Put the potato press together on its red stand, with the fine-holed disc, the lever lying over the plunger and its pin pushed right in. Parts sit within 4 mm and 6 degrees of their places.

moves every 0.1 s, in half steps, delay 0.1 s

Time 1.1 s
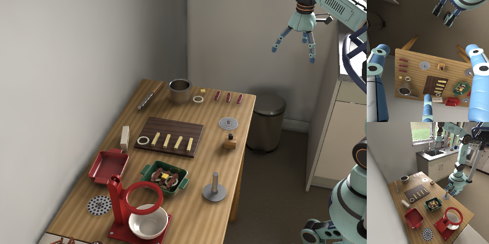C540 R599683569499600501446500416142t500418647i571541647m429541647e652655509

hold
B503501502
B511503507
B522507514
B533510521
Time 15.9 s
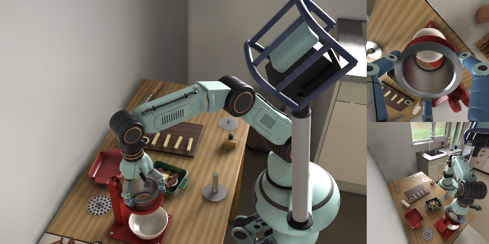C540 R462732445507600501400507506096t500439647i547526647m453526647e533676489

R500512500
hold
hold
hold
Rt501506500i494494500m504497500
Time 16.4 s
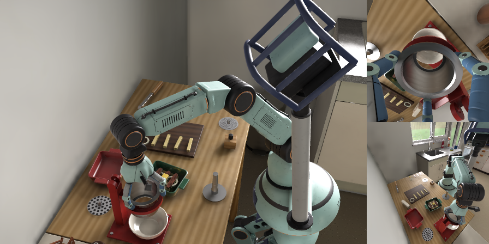C540 R462734445507600501400507506097t500438647i547526647m452526647e533676489

Rt500501500i500500501m500500501
Rt500498500i502501500m498501500
Rt500496500i503502500m497502500
R500500500t500491500i510506500m490506500
Rt500488499i515510499m485509499
Rt500494500i515510499m489508499
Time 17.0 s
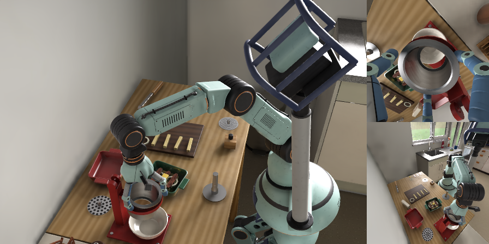C540 R462734445507600501400507506120t500428647i557532647m442532647e533676489

Rt500499500i506504499m496504499
Rt500503500i499500500
Rm501499500
hold
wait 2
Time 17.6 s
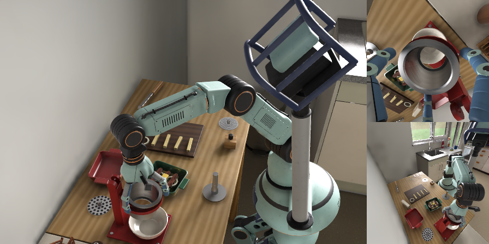C540 R462734445507600501400507506127t500429646i562536647m438535646e533676489

R500484500t500511500i490494500m511494500
R502466504i489494500
R514458522t500509500i490494500m511494500
R528462547t500505500i490494500m511494500
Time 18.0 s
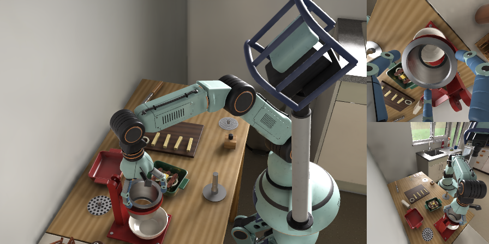C540 R463729446507600501400507506106t500438646i553531647m447530646e533676489

R543478571t500504500i489494500m511494500
R551496585498500501500t500505500i490494500m511494500
R555508590t500507500i490494500m511494500
R554512588t500509500i490494500m510494500
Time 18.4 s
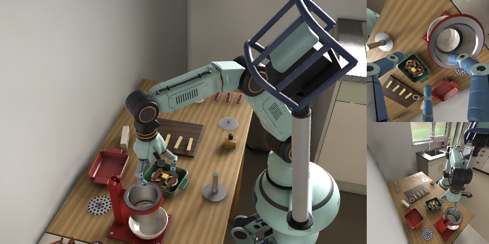C540 R474726465506600499400506506081t500445647i540523647m461523646e548663503

R552516589t500509500i490494500m510494500
R552518589501500502500t500511500i490494500m510494500
R554520588501498502500t500512500i489494500m509495500
R553520586t500512500i495498500m504498500
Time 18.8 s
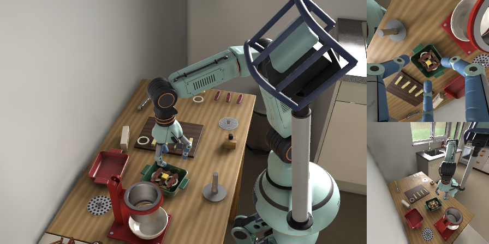C540 R486730484505600499400505505054t500459647i528516647m473516647e564657513

R551522587t500512500i495498500m503498500
R551524587501500502500t500501500
R552524589t500504499i491494498m509495498
R552524589i498498499m502499499
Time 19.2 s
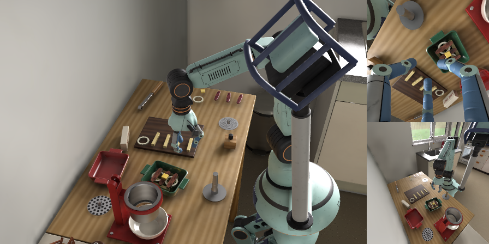C540 R496735501504600499400504505043t500467647i524514647m476514646e576655517

R551526585t500508498i494496497m506496497
R551526585503498501500t500503501i504502501m497502501
R551526585t500499501i501500501m500500501
R551528587501500502500t500503499i496498499m505497499
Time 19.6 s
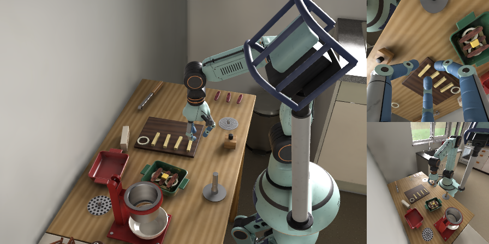C540 R508741521503600499400503504034t500472646i521512645m479512645e588654516

R549530588t500501500i502502501m498501501
R551530587m496502501
R551530587502498499500
R549530586503498501500
